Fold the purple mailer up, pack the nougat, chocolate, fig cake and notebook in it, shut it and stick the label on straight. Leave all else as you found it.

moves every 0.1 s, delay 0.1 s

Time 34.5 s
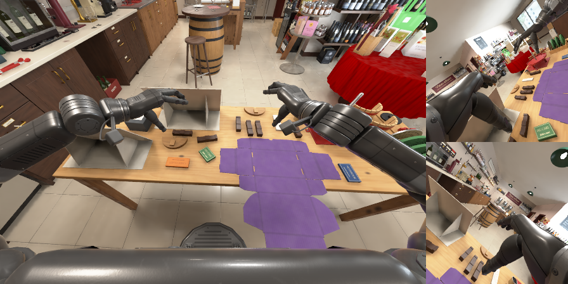C552 R546578352485582556479442579096t515488623i521606624m504606625r487607622l472604602e626577267 L463578342544582537437557447096t515512623i521394624m504394625r487393622l472396602e368569267 E500552

B502447501
B501450501
B501453501
B501456500
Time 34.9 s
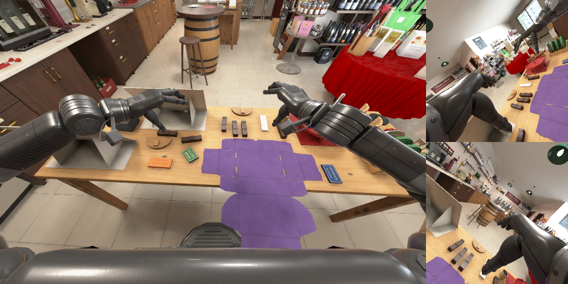C552 R546578352485582556479442579096t515488623i521606624m504606625r487607622l472604602e626577267 L463579342544582537437557447096t515512623i521394624m504394625r487393622l472396602e367569266 E500552

B501460500
B501464501
B501467501
B501470501
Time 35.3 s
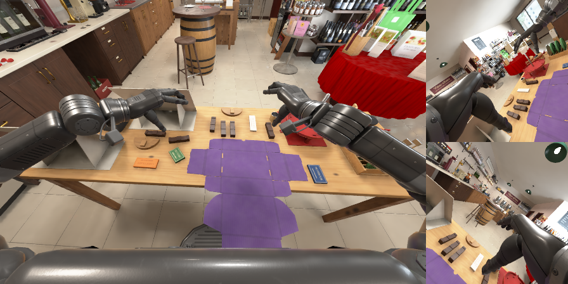C552 R546578352485582556479442579096t515488623i521606624m504606625r487607622l472604602e625577267 L463578342544582537437557447096t515512623i521394624m504394625r487393622l472396602e366569267 E500552

B500474500
B500478500
B500482500
B501487500
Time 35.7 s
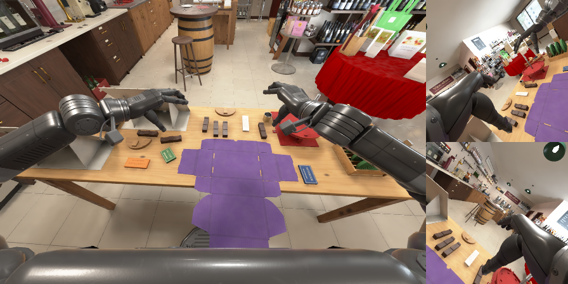C552 R546578352485582556479442579096t515488623i521606624m504606625r487607622l472604602e624577267 L463578342544582537437557447096t515512623i521394624m504394625r487393622l472396602e365569267 E500552

B501491500
B500495500
hold
hold
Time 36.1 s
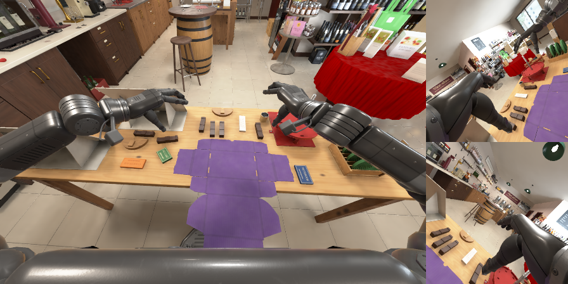C552 R546578352485582556479442579096t515488623i521606624m504606625r487607622l472604602e623577267 L463579342544582537437557447096t515512623i521394624m504394625r487393622l472396602e365569266 E500552

hold
hold
hold
hold
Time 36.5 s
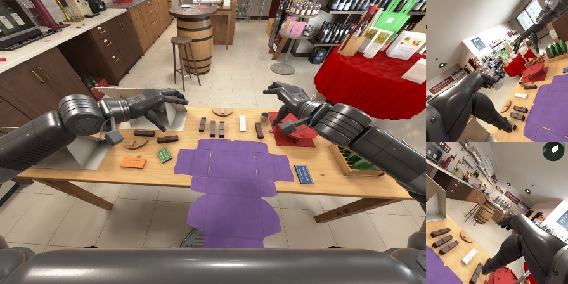C552 R546578352485582556479442579096t515488623i521606624m504606625r487607622l472604602e624577267 L463578342544582537437557447096t515512623i521394624m504394625r487393622l472396602e365569267 E500552

Ri499500500m500496500
Ri498500500m500476497r500484501l500495502
Ri496500500m501450480r500456492l502471507
Ri495500500m502446456r502439465l506443491
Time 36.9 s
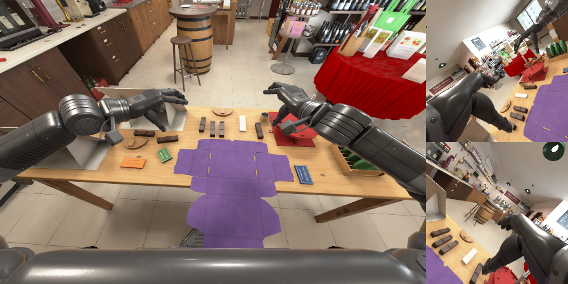C552 R546578352485582556479442579094t515488623i520606624m504589624r487596623l472600604e624577267 L463578342544582537437557447096t515512623i521394624m504394625r487393622l472396602e365569267 E500552

Rm502467457r503454448l507443463
Rm501489475l504469455
Rl500493469
Rm500499495l500500490
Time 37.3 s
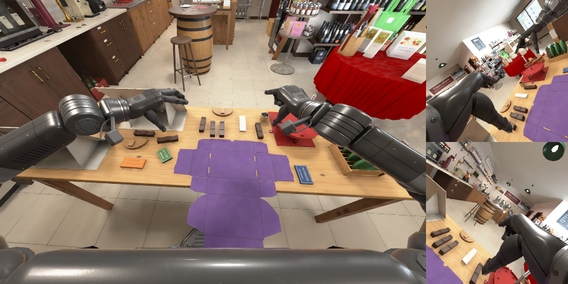C552 R546578352485582556479442579071t515488623i515604624m506544579r490540572l478538567e624577267 L463578342544582537437557447096t515512623i521394624m504394625r487393622l472396602e365569267 E500552

R500500500t500501501i500498501r500501496l501500495
R501506502498500499500t500507501i500493501r500501496l501501497 L505505499499501502500
R501516506494501499500t500512501i500488501 L512513498498503504500
R503530513489501498500t500514501i500488497 L523524497497506507500
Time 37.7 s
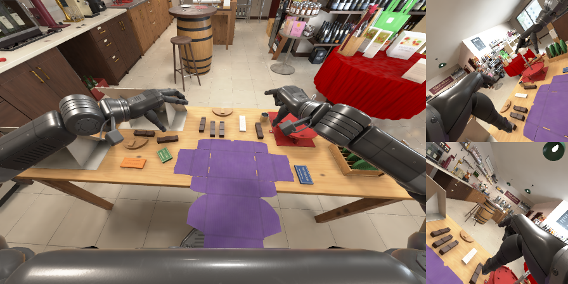C552 R546579352485582555479443579067t515489623i515600625m506544574r490540567l479539560e624577267 L464579342543582536437557447096t515512623i521394624m504394625r487393622l472396602e365569267 E500552

R504543518485501497500i500489492 L532534497496509509500
R505551521483502496500i500489484 L538541496495510511500
R505554522482502496500t500501497i501489485 L540544495494511512500
R505554523482502496500t500505493i500497493 L540543494494511513500
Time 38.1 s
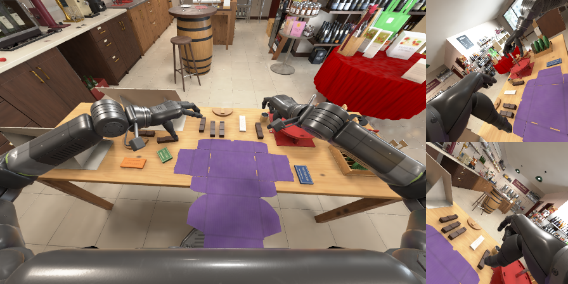C552 R548595358490592539478460589044t515504625i515582617m506543574r490540566l479539559e620581272 L475592340537589527425546452096t515512623i521394624m504394625r487393622l472396602e373576278 E500552

R505554522482502496500t500511485i500497497 L540543494495511513500
R504554521481502495500t500511484i500498499 L540543494495511512500
R504554521481502495500t500508491i500500499e477509525 L540543494494511512500
R504552521482502496500t500507500i501491497m500500498r500500498l500500499 L540543494494511512500
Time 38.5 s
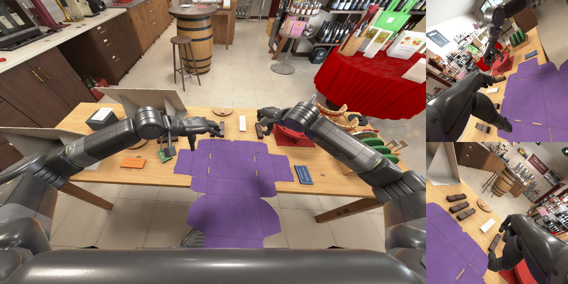C552 R550618366496599514479485597030t516515611i516576608m506543574r490540566l479539559e612587280 L490610338524596515412528462096t515512623i521394624m504394625r487393622l472396602e387584291 E500552

R504550520484502496500t500500498i500499500m501500500r499500500l500500501 L540543494495510512500
R503538515488501497500t500501498i500498500m500500501r499500500l500499500 L539542494495510511500
R502524509492501498500t501508495i501494498m500500498r500500498l500500498 L537540493495510511500
R501510503t501500499i500502501m500500501r501500500l501500500 L528531494496508509500e538504515
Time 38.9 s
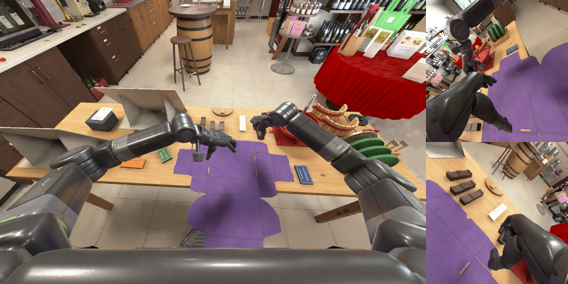C552 R552638373501600491481509598024t516519608i517573607m507543574r490540566l479539560e602590289 L506628335509600504404510474096t515512623i521394624m504394625r487393622l472396602e405590301 E500552

Ri499504501m500500501l500500501 L519520495498505506500e526501509
Rt500495501 L508509498
R499498499
Ri500501500
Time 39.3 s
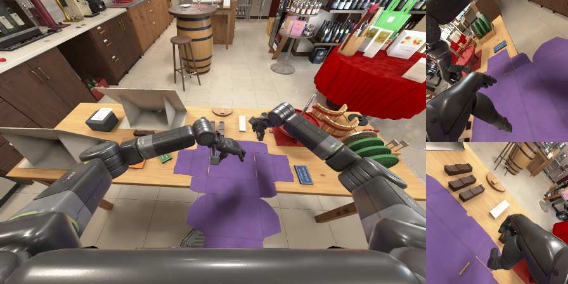C552 R552641374502599488482512598025t517519607i516575608m506543574r491540566l478539560e599591290 L514638333499600500402499481096t515512623i521394624m504394625r487393622l472396602e417591305 E500552

hold
hold
L500499499
hold
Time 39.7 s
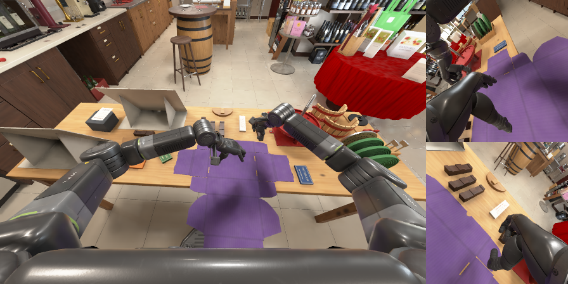C552 R552641374502599488482512598026t516519607i516575608m506543574r491540566l478539560e600591290 L514638334500600500402500481096t515512623i521394624m504394625r487393622l472396602e417591305 E500552

R498498498 L499498498
hold
hold
R499498499
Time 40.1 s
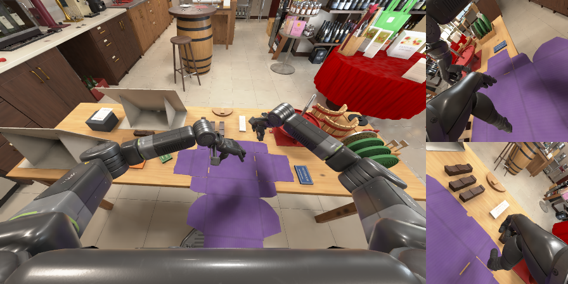C552 R552641374502599488482512598026t516519607i516575608m506543574r491540566l478539560e600591290 L514638333500600500402500481096t515512623i521394624m504394625r487393622l472396602e417591305 E500552

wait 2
Le502504499
Le504513494
L500499498e508523488
Le510527484
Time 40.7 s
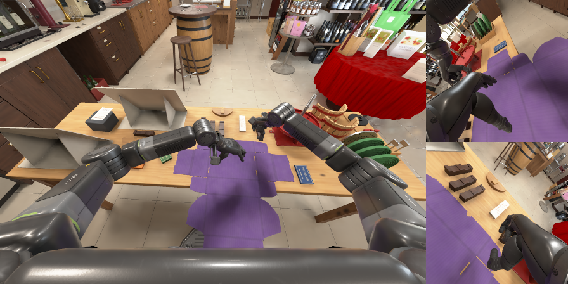C552 R552640374502599488482512598026t516519607i516575608m506543574r491540566l478539560e600591290 L514638333500600500402500481096t515512623i521394624m504394625r487393622l472396602e418596303 E500552

Le512526484
Le511522486
hold
hold
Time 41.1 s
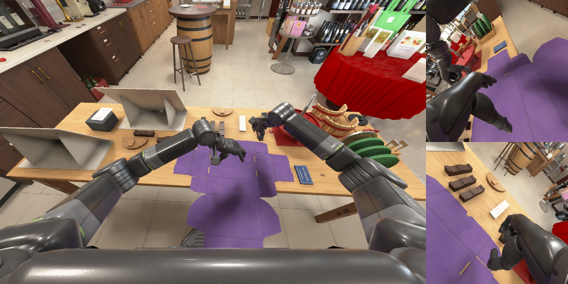C552 R552640374502599488482512598026t516519607i516575608m506543574r491540566l478539560e600591290 L514638333500600500402500481096t515512623i521394624m504394625r487393622l472396602e422604298 E500552

hold
hold
Re495508498
Re490516496
Re486521495
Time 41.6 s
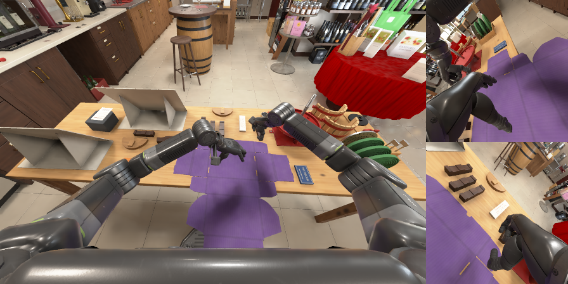C552 R552640374502599488482512598026t516519607i516575608m506543574r491540566l478539560e598594289 L514638333500600500402500481096t515512623i521394624m504394625r487393622l472396602e422604298 E500552

Re485521495
Re484520495
hold
hold
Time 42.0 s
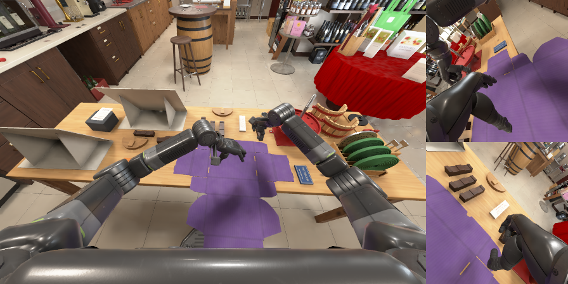C552 R552641374501599488482512598026t516519607i516575608m506543574r491540566l478539560e593601287 L514638333500600500402500481096t515512623i521394624m504394625r487393622l472396602e422604298 E500552

hold
L498509499500504500500
L498519499500508499500
L498532499500511499500
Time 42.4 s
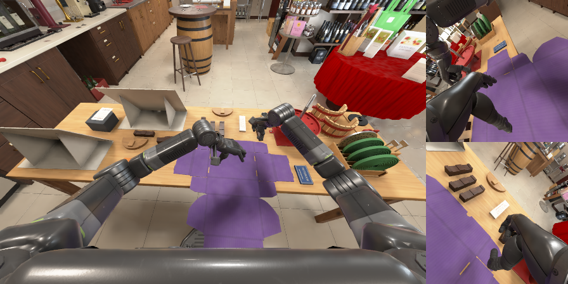C552 R552641374502599488482512598026t516519607i516575608m506543574r491540566l478539560e593601287 L514640333500600500401500484096t515512623i521394624m504394625r487393622l472396602e422605297 E500552

L498538500500512499500
L498536499500510499500
L499529499
L500519499500502499500
